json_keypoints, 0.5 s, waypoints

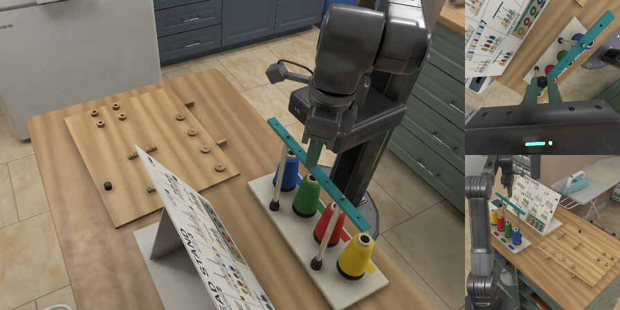R 529 345 293, 1 0 -100, -75 -66 -1, 17. Base. Camera 902 659 764, -38 -58 -72, -86 52 4
{"arm": {"points": [527.8, 345.5, 413.4, 543.1, 357.3, 293.5, 515.4, 333.2, 293.2]}, "base": [0.0, 0.0, 0.000]}

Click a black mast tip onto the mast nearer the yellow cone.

{"arm": {"points": [511.6, 420.5, 416.5, 519.8, 428.2, 296.7, 505.9, 413.8, 296.4]}, "base": [-0.1, 0.2, 0.000]}
